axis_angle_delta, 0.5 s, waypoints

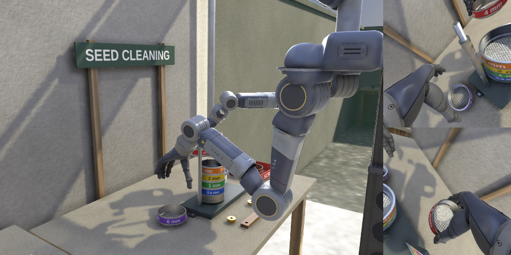R 586 -123 174, 0 0 -100, 90 43 0, 96, tips 16 -10 124, 22 103 125, 4 101 125, -13 98 122, -28 95 107. L 500 161 142, 0 0 -100, -96 27 0, 96, tips 15 18 119, 21 -112 121, 4 -112 122, -13 -113 118, -28 -111 98. Base. Camera -139 1008 561, 55 -81 -21, -83 -56 0

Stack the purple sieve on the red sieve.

right position: -2.9 11.1 3.4; rotation: 0.01 -0.02 -1.00 10.7; gripper: 8.2; thumb: -0.1 4.7 0.1; index: -0.2 -2.4 0.4; middle: 0.1 -1.9 -0.1; ring: 0.2 -0.7 0.1; little: 0.0 0.0 0.0
left position: 0.8 1.5 -8.0; rotation: 0.05 -1.00 0.08 0.2; thumb: 0.0 0.1 0.0; index: 0.0 -0.1 0.0; middle: 0.0 0.0 0.0; ring: 0.0 0.0 0.0; little: 0.0 0.0 0.0
base: 0.0 0.0 0.0
